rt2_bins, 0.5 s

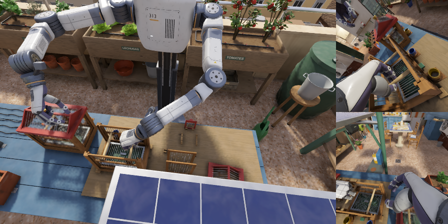R 628 -317 369, -3 56 -83, 98 -15 -14, 29, tips 15 25 125, 24 69 126, 6 69 125, -10 40 66, -21 39 59. L 633 -63 193, 12 1 -99, -4 100 0, 7, tips 15 -36 124, 24 -58 125, 6 -58 126, -10 -43 56, -22 -41 51. Base. Camera 939 132 923, -59 -6 -81, -14 99 3

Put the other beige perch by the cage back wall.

0 128 128 128 128 128 128 179 128 128 128 128 128 128 128 128 128 128 128 128 128 128 128 129 127 117 129 119 130 255 128 128 128 128 128 128 128 128 128 128 128 128 128 128 128 128 128 128
